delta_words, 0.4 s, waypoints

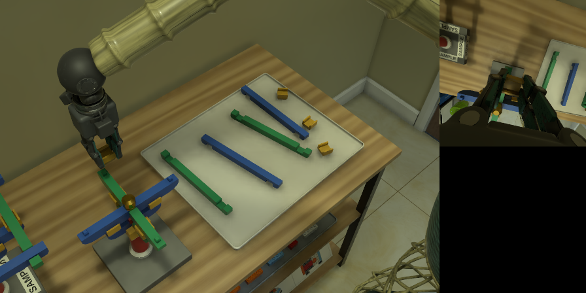R -254 844 675, -1 100 0, 79 0 62, 31. Base. Camera 1147, 0 78 63, 100 0 0

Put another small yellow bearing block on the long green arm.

R left 11 down 19 near 8 tipaway 0 close 9 B500500500
